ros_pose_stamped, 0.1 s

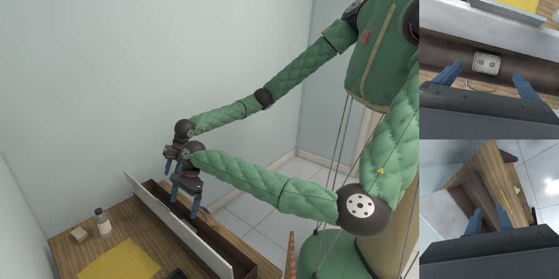R 924 66 886, 36 19 -91, -81 -43 -41, 32. L 841 272 878, 25 26 -93, 72 -70 0, 110. Camera 674 934 1487, 7 -89 -45, -100 -5 -6
right_pose: {position: {x: 0.9237, y: 0.0656, z: 0.8864}, orientation: {x: -0.838, y: 0.504, z: -0.109, w: 0.177}}
right_gripper: {position: 0.0325}
left_pose: {position: {x: 0.8409, y: 0.2718, z: 0.8783}, orientation: {x: -0.906, y: -0.383, z: -0.167, w: 0.071}}
left_gripper: {position: 0.1100}

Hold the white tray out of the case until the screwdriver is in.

right_pose: {position: {x: 0.9237, y: 0.0657, z: 0.8865}, orientation: {x: -0.838, y: 0.504, z: -0.109, w: 0.177}}
left_pose: {position: {x: 0.8421, y: 0.2741, z: 0.8645}, orientation: {x: -0.906, y: -0.383, z: -0.167, w: 0.070}}
